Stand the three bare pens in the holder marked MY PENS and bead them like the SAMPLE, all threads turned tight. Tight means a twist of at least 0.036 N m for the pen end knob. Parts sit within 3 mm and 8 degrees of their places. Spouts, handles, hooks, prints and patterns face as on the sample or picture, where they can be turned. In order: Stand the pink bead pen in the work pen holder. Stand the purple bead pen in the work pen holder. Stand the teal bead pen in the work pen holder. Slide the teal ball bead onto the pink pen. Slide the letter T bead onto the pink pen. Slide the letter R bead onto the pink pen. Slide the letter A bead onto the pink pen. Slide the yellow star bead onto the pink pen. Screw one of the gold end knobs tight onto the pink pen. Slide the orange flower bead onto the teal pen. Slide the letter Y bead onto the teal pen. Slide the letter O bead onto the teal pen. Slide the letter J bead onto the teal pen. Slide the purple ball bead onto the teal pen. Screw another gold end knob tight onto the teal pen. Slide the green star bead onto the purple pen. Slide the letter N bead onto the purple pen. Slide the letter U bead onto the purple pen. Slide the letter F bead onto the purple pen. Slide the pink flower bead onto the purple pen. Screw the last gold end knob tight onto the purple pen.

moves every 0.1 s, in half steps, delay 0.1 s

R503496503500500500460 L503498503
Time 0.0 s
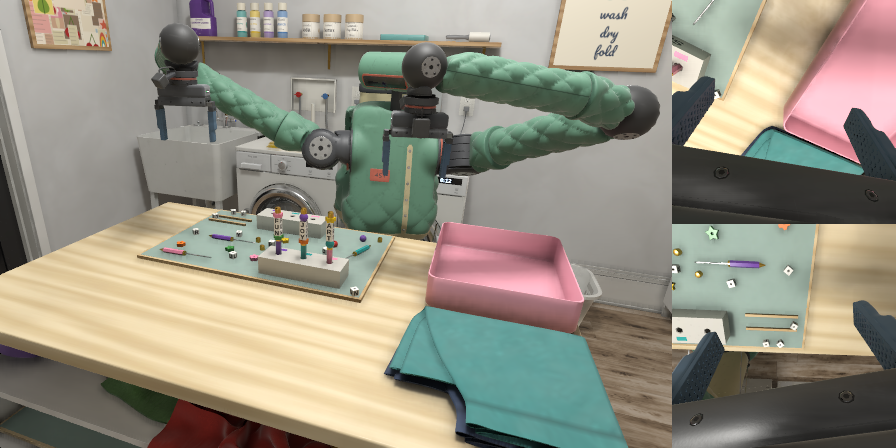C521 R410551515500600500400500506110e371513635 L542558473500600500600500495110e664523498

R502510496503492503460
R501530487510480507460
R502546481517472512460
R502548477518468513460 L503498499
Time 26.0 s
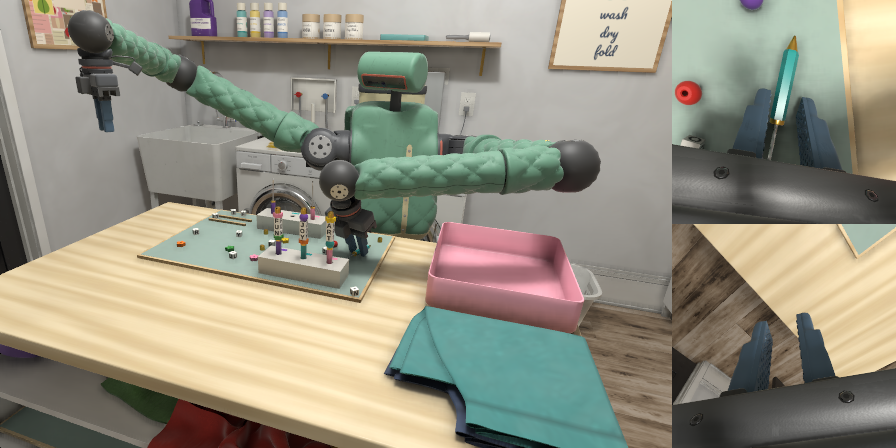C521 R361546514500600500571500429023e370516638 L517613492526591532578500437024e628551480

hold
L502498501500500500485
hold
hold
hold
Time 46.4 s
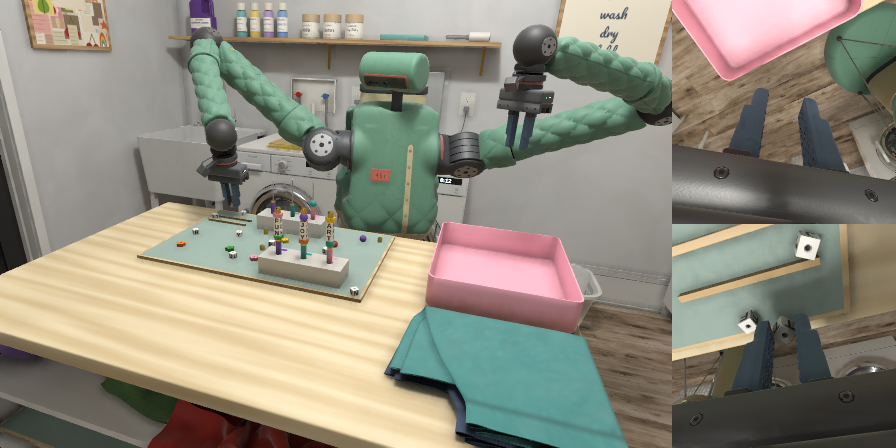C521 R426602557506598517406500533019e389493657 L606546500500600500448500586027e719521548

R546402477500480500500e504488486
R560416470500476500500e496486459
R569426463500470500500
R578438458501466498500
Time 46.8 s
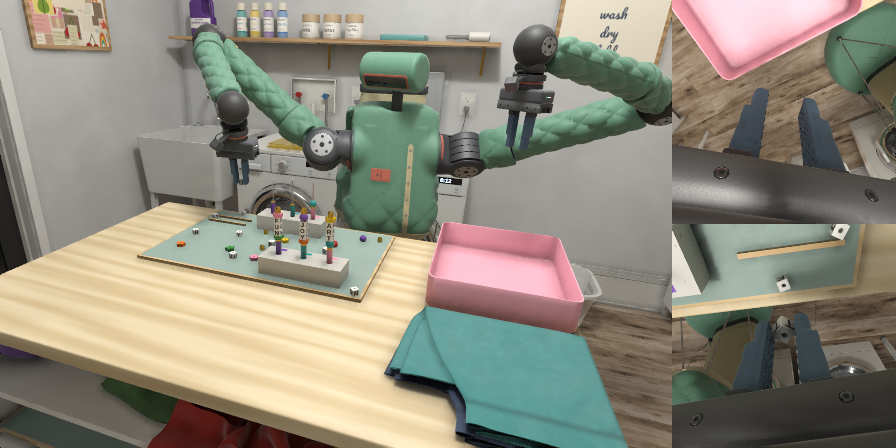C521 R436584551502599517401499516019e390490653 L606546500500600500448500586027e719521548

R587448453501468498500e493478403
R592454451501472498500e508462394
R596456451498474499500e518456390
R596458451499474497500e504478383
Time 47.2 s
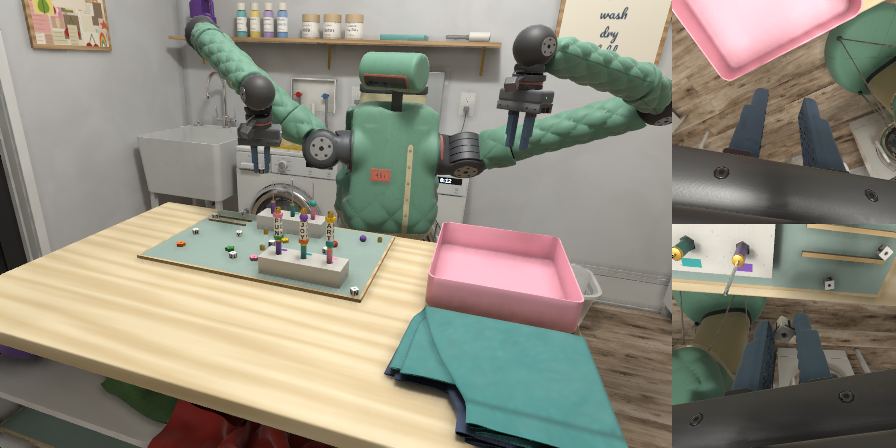C521 R454574541498598518400499495019e391484634 L606546500500600500448500586027e718521548

R596458451499474497500e510482380
R590462450501472498500e507492376
R587468453501468498500e523482385
R581480455499468497500e540470395
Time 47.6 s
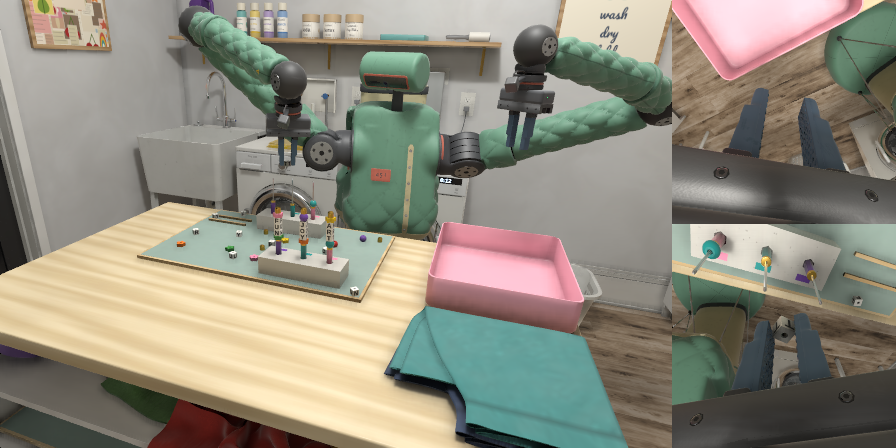C521 R472567531495598517403499475019e393480612 L606547500500600500448500586027e719521548

R580494459499472497500e544470397
R571510464500478500500e519500388
R549532474501482498500e493532392
R524540486499486497500e483540420
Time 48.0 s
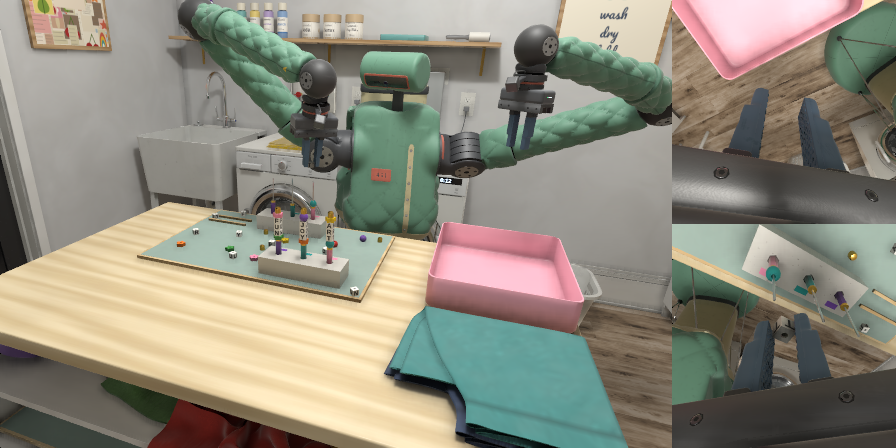C521 R487568523492598516409499459019e398479593 L607547500500600500448500586027e719521548

R506528496e487526455
Re498510479
hold
hold
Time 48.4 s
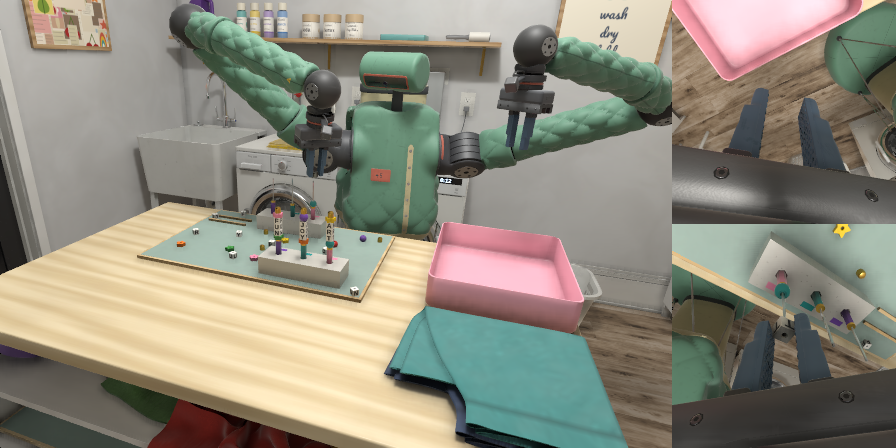C521 R487572523493599515410500456019e396482589 L606546501500600500448500586027e719521548

R496508509
R493518515
R493520515
R496516509
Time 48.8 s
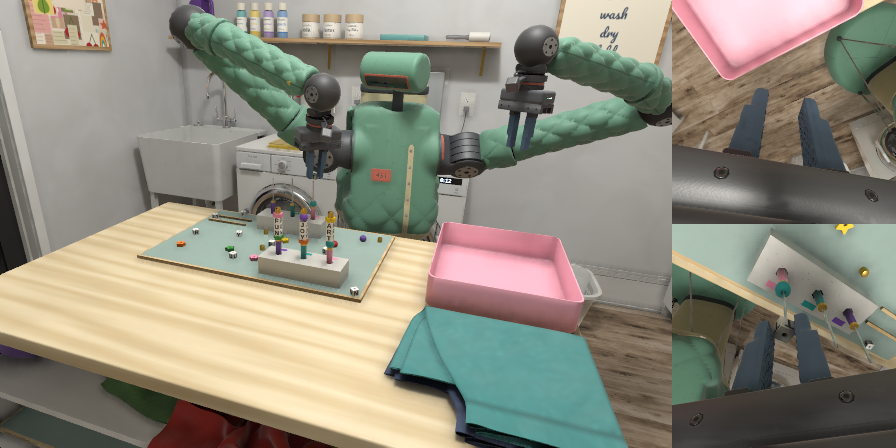C521 R487575524492599515410500456019e395483589 L606547500500600500448500586027e719521548

R497522503
R499532502
R499546502
R499554502
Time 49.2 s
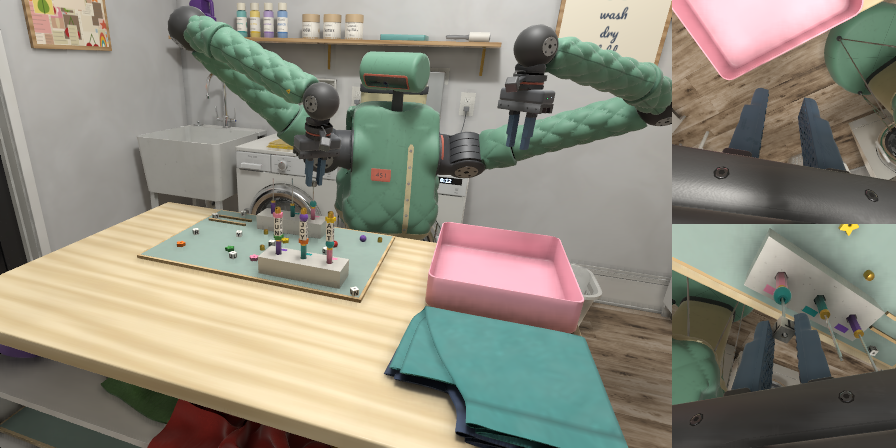C521 R486582525492598516410500456019e395484586 L606546500500600500448500586027e719521548

R499546502
R499532502
R499514502
hold
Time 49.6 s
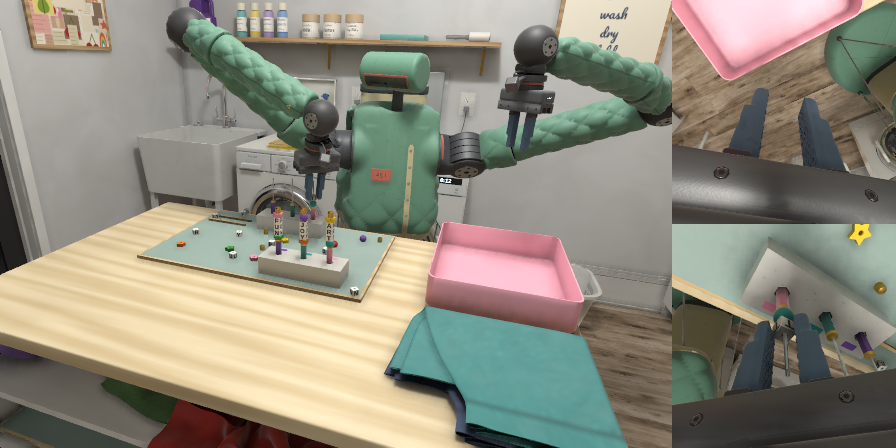C521 R486589524492598516410500456019e395485582 L606546500500600500448500586027e719521548

hold
hold
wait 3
R498500504
hold
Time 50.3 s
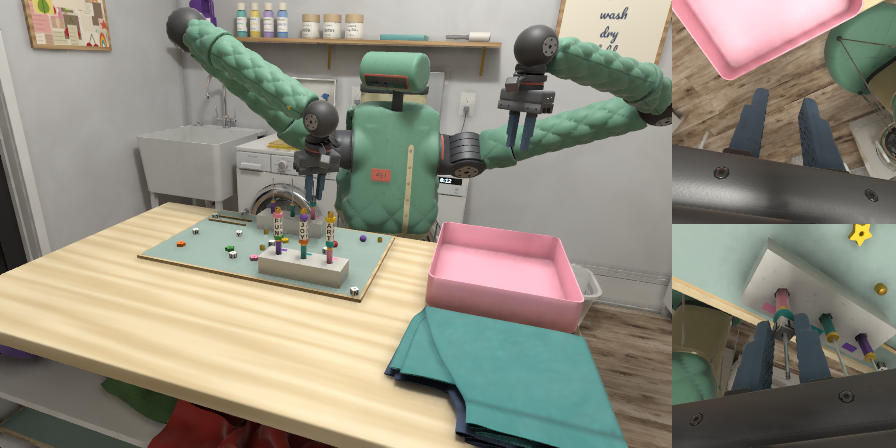C521 R486589524492599515410500456019e395485582 L606546500500600500448500586027e719521548

hold
hold
R497500501500500500510
R497500501500500500509
R499500502
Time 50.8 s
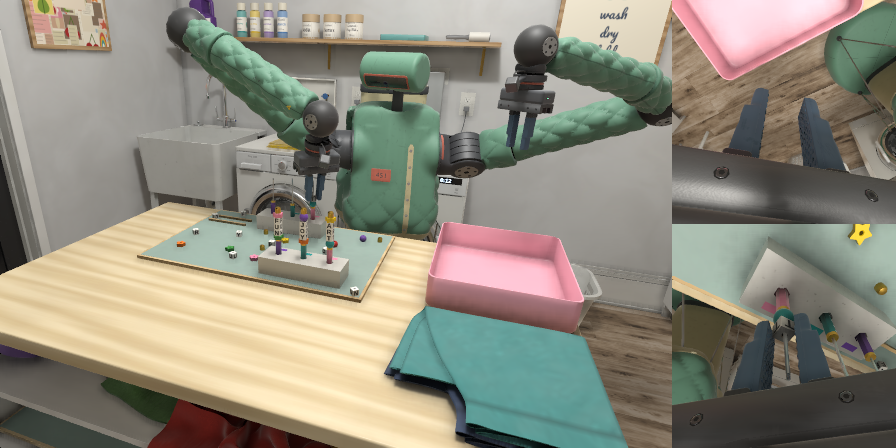C521 R486590524492598516410500456026e395485582 L606546500500600500448500586027e719521548

hold
R501484503
R499462502
R496432500498498499500
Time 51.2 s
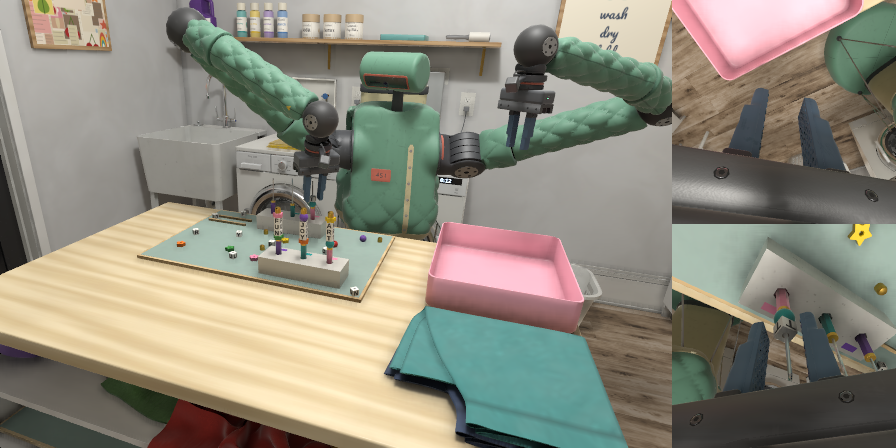C521 R486588524492598516410500456028e395485584 L606547500500600500448500586027e719521548

R490404502496496498500e484502541
R471398500495494498500
R442414498495494496500
R416456493495494496500
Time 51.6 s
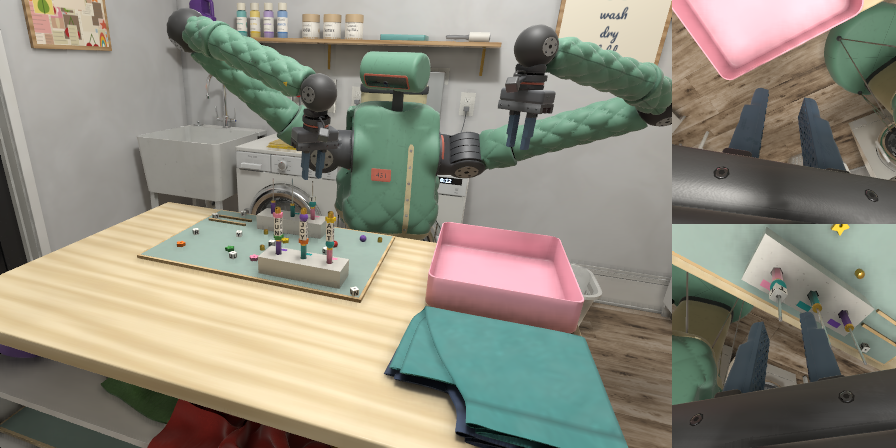C521 R483570524493599512412500453028e388488596 L607546501500600500448500586027e719521548

R397500491494494495500
R393538489493494497500
R398556492495494498500
R402564494496494500500e433618527
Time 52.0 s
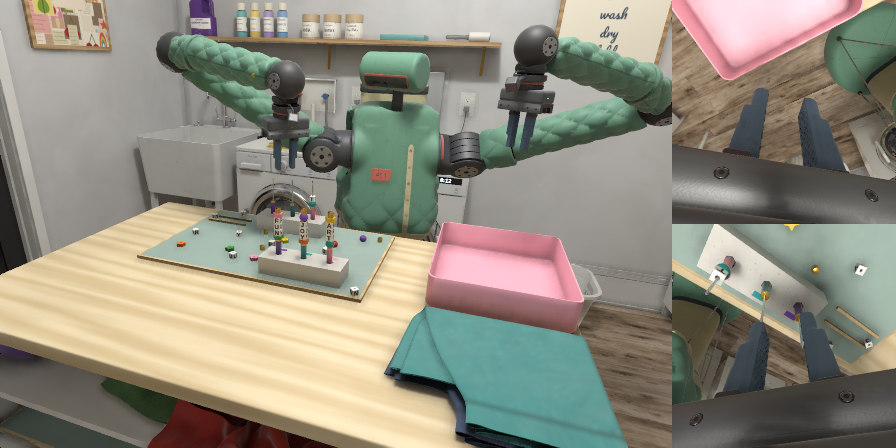C521 R463571522497600508414501450028e373508607 L606546500500600500448500586027e719521548

R402566494496496500500
R402566494496496500500
R402564494496496500500
R408562494496496500500
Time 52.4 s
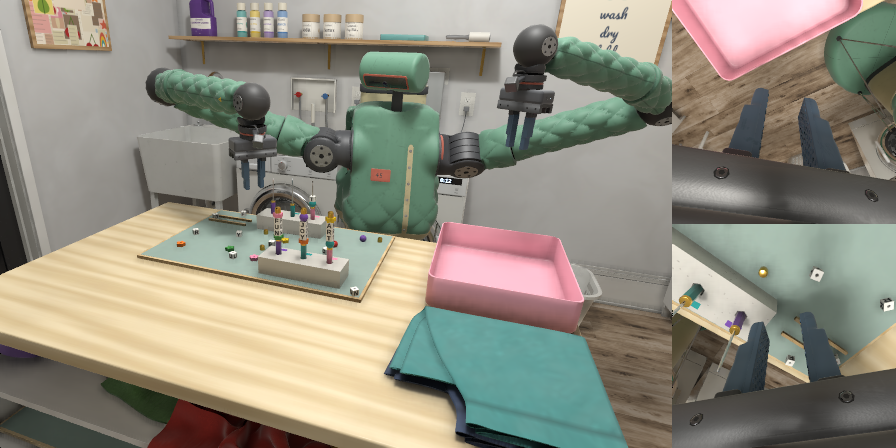C521 R442585520498600505415501447028e360538614 L606546500500600500448500586027e719521548

R417556496496498498500
R423552496496498498500
R425550495497496501500e490670507 Le496500494
R427552496497496501500e501644512
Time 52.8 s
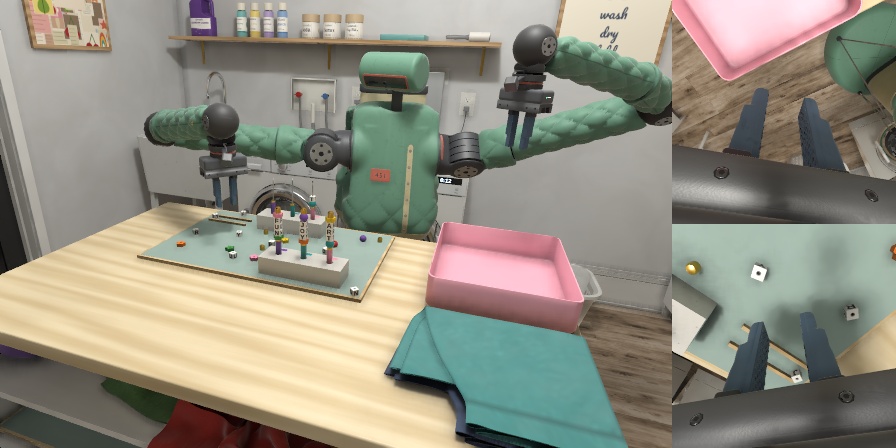C521 R425596519500600502417501445028e355576618 L606546500500600500448500586027e719521548

R427550496497498501500e506610525
R429546497497498501500e508578532
R442536498497498501500e506542525
R467520501e502510516
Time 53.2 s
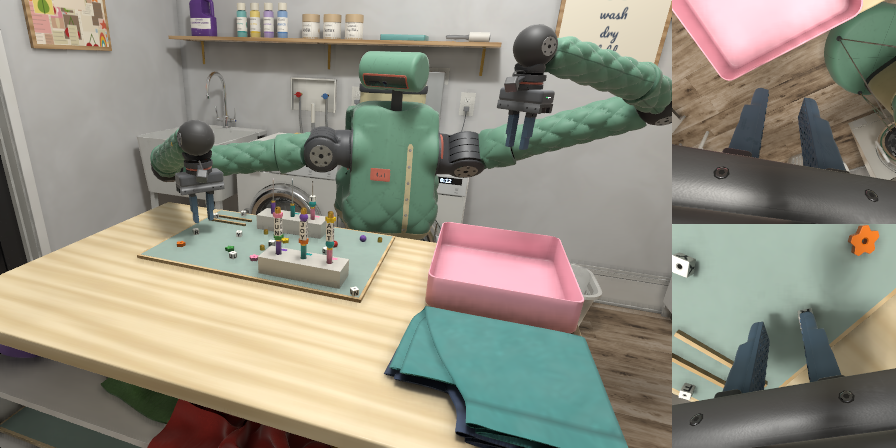C521 R411606518500600500418501443028e357596623 L606546500500600500448500586027e719521548

hold
hold
R504498502
hold
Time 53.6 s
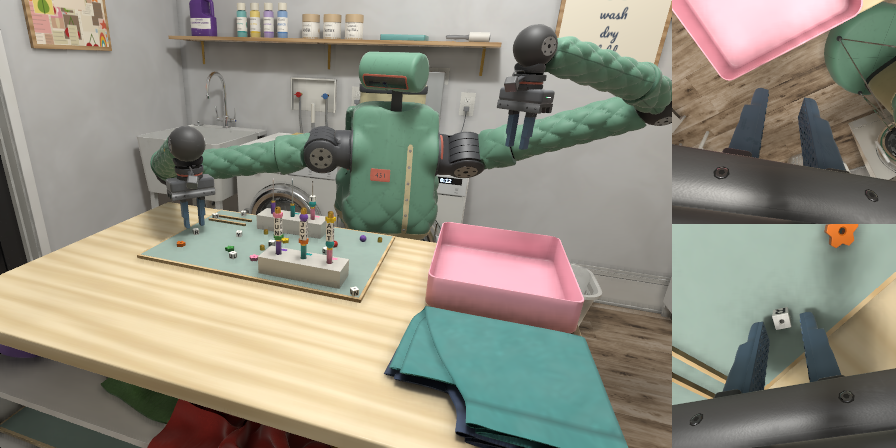C521 R408608518500600500418500443028e357597624 L606546500500600500448500586027e719521548

hold
R504496502
hold
hold
R503496503
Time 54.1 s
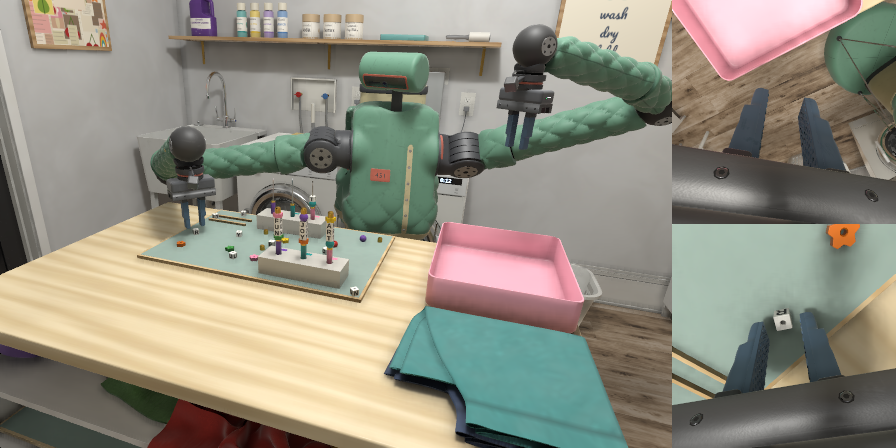C521 R408608517500600500418500443028e357596624 L606546500500600500448500586027e719521548

hold
hold
R502504501
R504516502
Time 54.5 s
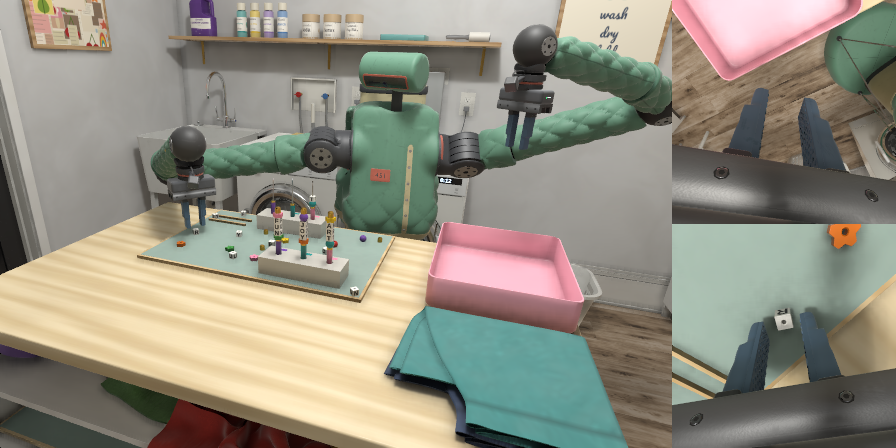C521 R408609518500600500418500443028e357597624 L606546500500600500448500586027e719521548

R503522503
R501518503
R501510503
hold
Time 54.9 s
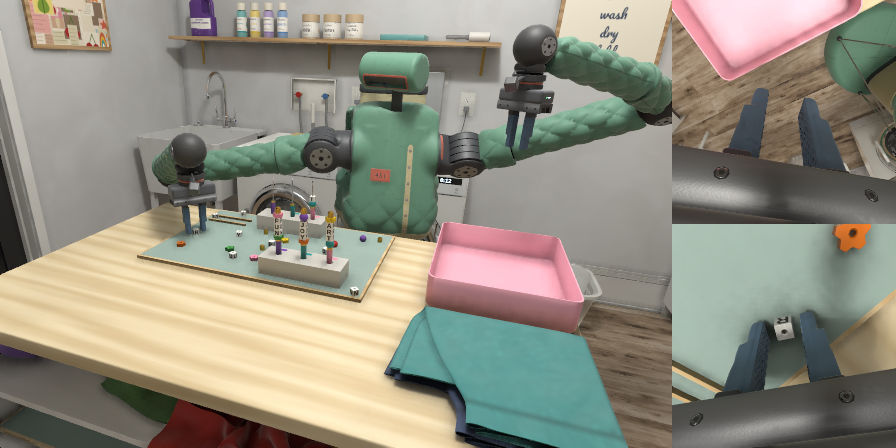C521 R408613518500600500418500443028e358599625 L606546500500600500448500586027e719521548

hold
hold
R502496501500500500481
hold
hold
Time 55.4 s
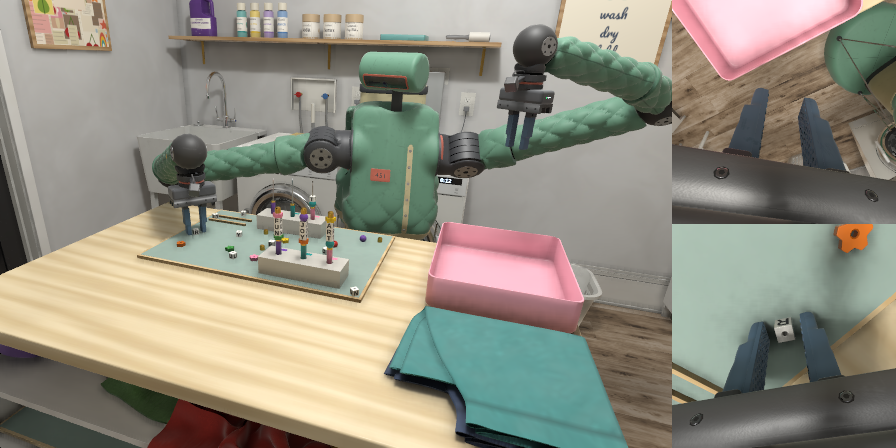C521 R408613518500600500418500443013e358599625 L606546500500600500448500586027e719521548

hold
R501490503
R503474503500498500500
R510452502500496500500
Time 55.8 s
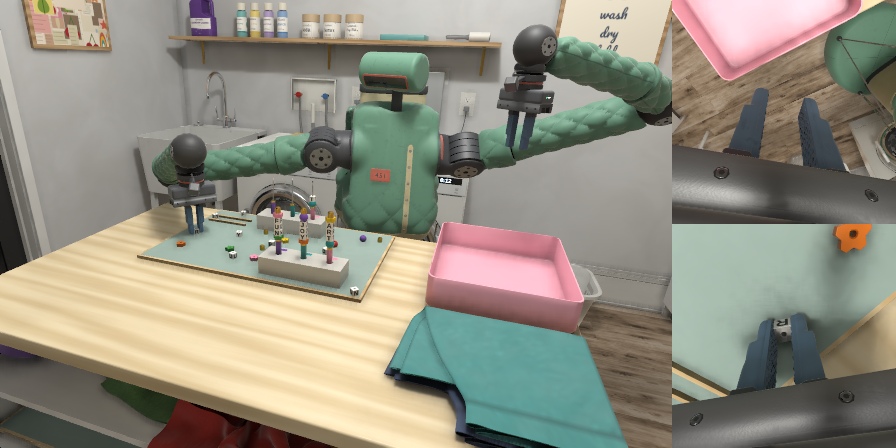C521 R408611518500600500418500442014e357598625 L606546500500600500448500586027e719521548

R527428503500490500500
R548416506500486500500
R567422508500482500500
R582432508500480500500
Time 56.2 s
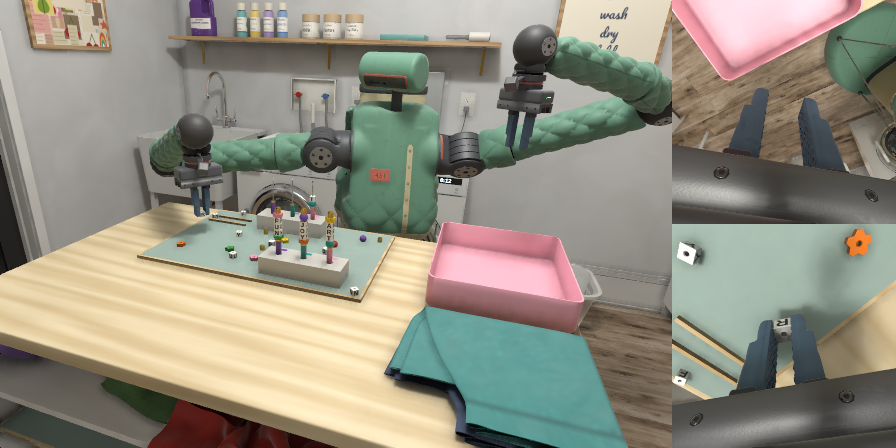C521 R417597518500600500424500435014e355583620 L606546500500600500448500586027e719521548

R593440508500476500500
R598448511498474499500
R600454512499476497500e517362466
R603456511499478497500e524364460
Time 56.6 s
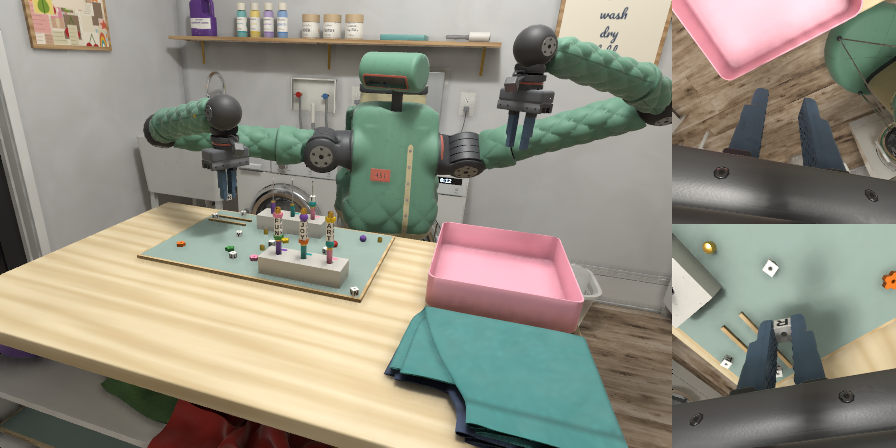C521 R436586520499600500436500423014e357555615 L606546500500600500448500586027e719521548

R603460511501480498500e531366455
R603458509500482500500
R603458509500482500500
R603458511499478497500
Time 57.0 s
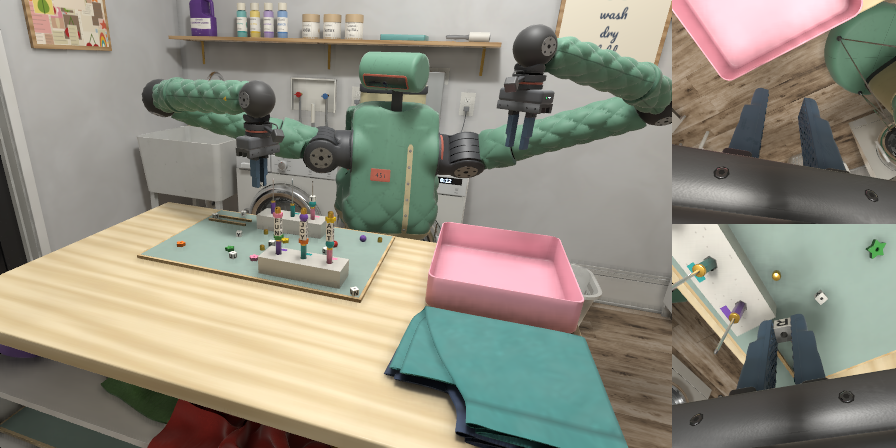C521 R456578521499600500446500416014e364527606 L606546500500600500448500586027e719521548

R604460512499474497500e552394447
R601464510501474498500e557402442
R601468510501476498500e562406440
R589478507501482498500e555424446
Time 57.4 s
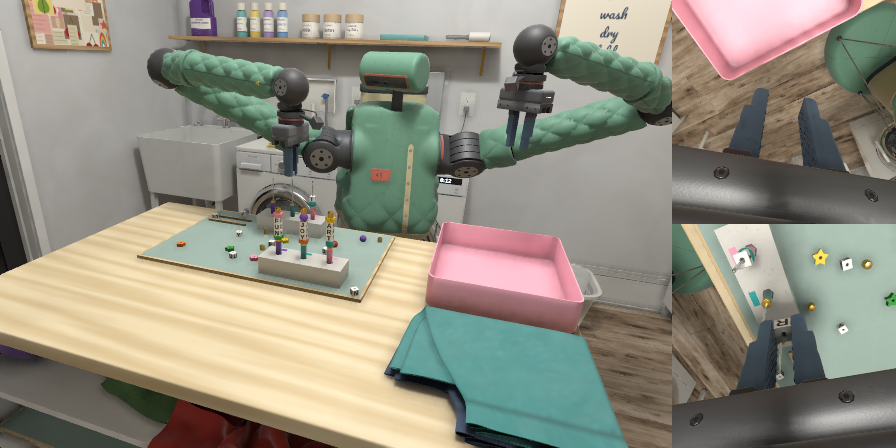C521 R477571523499600500462500408014e375507597 L606546500500600500448500586027e719521548

R567494506499488497500
R543506506499492497500
R518506504
hold
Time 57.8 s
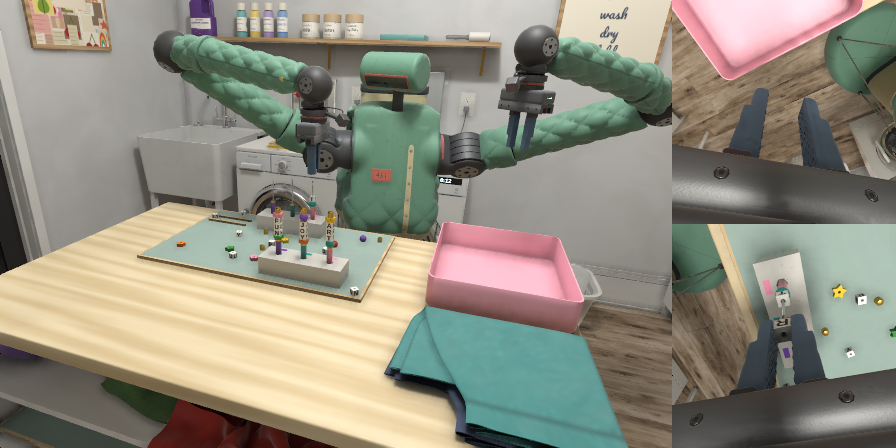C521 R487572524500600500468500405014e381499591 L606546500500600500448500586027e719521548

R499498502
hold
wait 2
R499498502
hold
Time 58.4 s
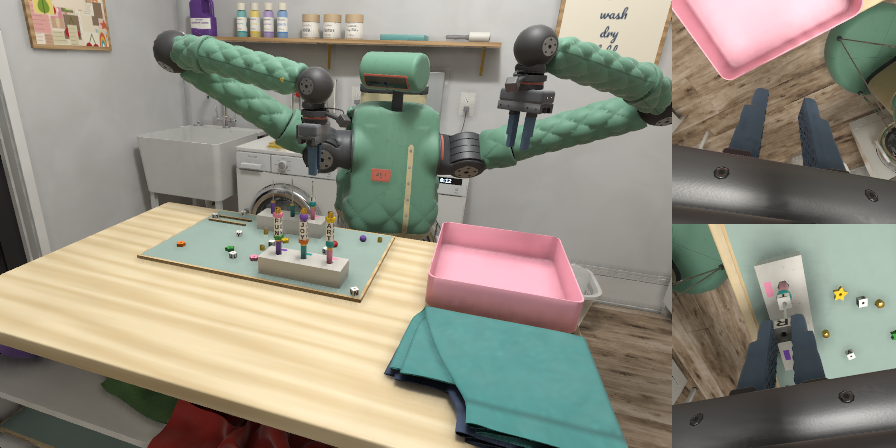C521 R487572524500600500468500405014e381499591 L606546500500600500448500586027e719521548

hold
R497510503
R494522504
R497524503
R498522504
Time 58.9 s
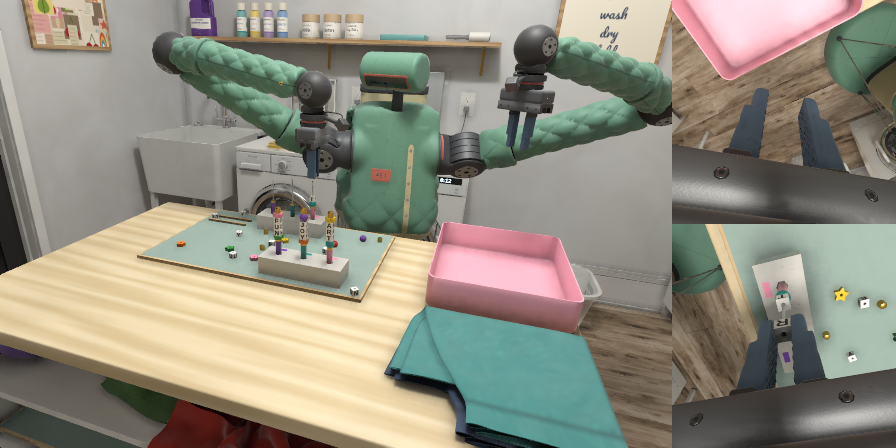C521 R486575524501600500468500405014e380501590 L606546500500600500448500586027e719521548

R501532503499500502500
R503546503
R503544503
R501532503
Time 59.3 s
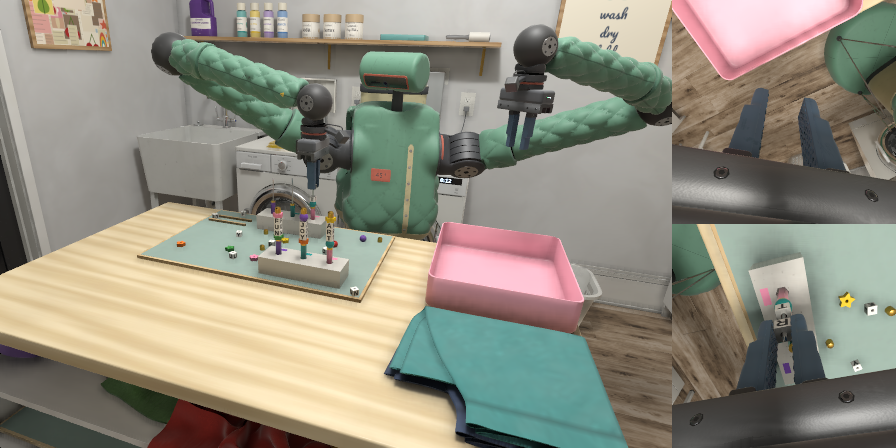C521 R486584524500600500468500405014e381501587 L606546500500600500448500586027e719521548

R501516503
hold
hold
hold
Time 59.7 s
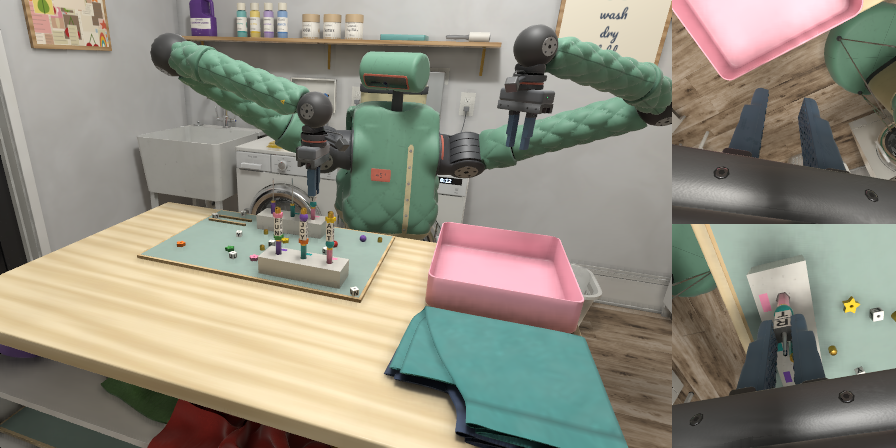C521 R486586524500600500468500405014e381502587 L606546500500600500448500586027e719521548

R499498502
R499498502500500500511
hold
hold
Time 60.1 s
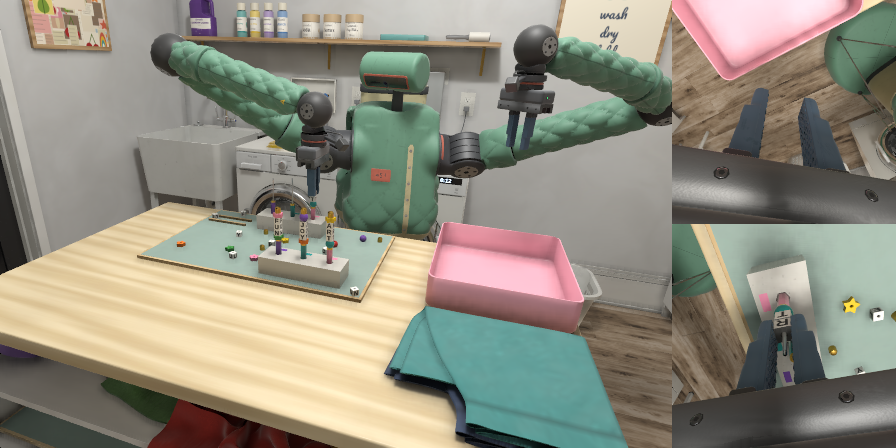C521 R486586524500600500468500405014e381502587 L606546500500600500448500586027e719521548

hold
R501494503
R501474503499504497500e497504501
R502448501497506497500e493502515
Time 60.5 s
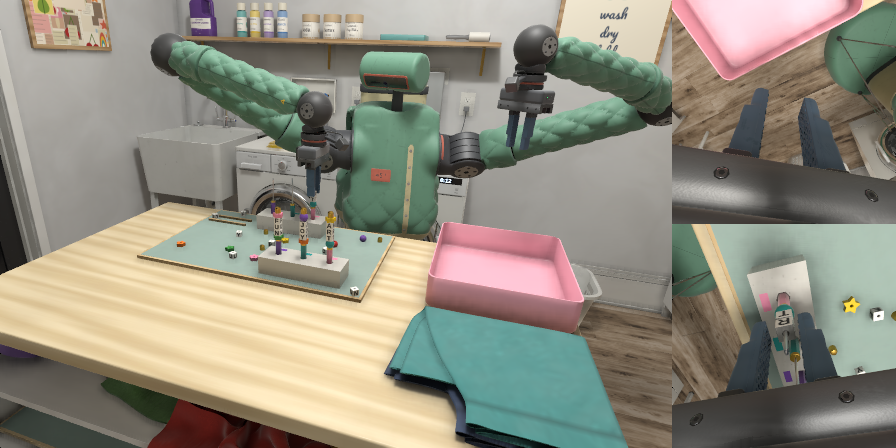C521 R487585524500600500467500406025e380502587 L606546500500600500448500586027e719521548

R500418500494512493500
R502404495493518490500
R504430476492522488500
R509476451493522486500
